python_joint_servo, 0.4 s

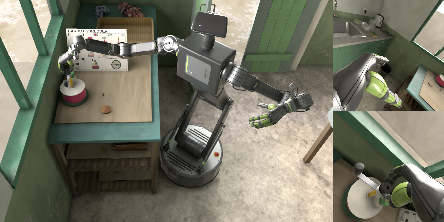R joints 41 58 8 61 29 -82 11, 468 -704 247, 0 1 -100, 71 -71 -1, 24, tips 14 28 124, 25 68 125, 7 66 125, -10 40 61, -21 40 55. L joints -46 57 96 111 132 -90 37, 233 414 456, 12 -86 -50, -99 -14 1, 96, tips 15 12 123, 21 -106 124, 4 -106 125, -13 -107 122, -28 -104 102. Torso joints 454. Base. Camera 1261 615 1575, -53 -37 -77, -60 80 3
right.servo_j([0.722, 1.009, 0.147, 1.072, 0.514, -1.426, 0.198])
right.gripper.move(0.024)
right.move_thumb(0.014, 0.028, 0.124)
right.move_index(0.025, 0.068, 0.125)
right.move_middle(0.007, 0.066, 0.125)
right.move_ring(-0.010, 0.040, 0.061)
right.move_little(-0.021, 0.040, 0.055)
left.servo_j([-0.804, 0.989, 1.684, 1.944, 2.297, -1.566, 0.642])
left.gripper.move(0.096)
left.move_thumb(0.015, 0.012, 0.123)
left.move_index(0.021, -0.106, 0.124)
left.move_middle(0.004, -0.106, 0.125)
left.move_ring(-0.013, -0.107, 0.122)
left.move_little(-0.028, -0.104, 0.102)
torso.move(0.454)
base.move(0.000, 0.000, 0.000)

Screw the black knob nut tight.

right.servo_j([0.944, 0.881, -0.036, 0.960, 0.018, -1.647, 0.909])
right.gripper.move(0.009)
right.move_thumb(0.017, 0.048, 0.118)
right.move_index(0.022, 0.058, 0.122)
right.move_middle(0.006, 0.056, 0.121)
right.move_ring(-0.010, 0.041, 0.057)
right.move_little(-0.021, 0.041, 0.053)
left.servo_j([-0.804, 0.989, 1.685, 1.945, 2.297, -1.566, 0.643])
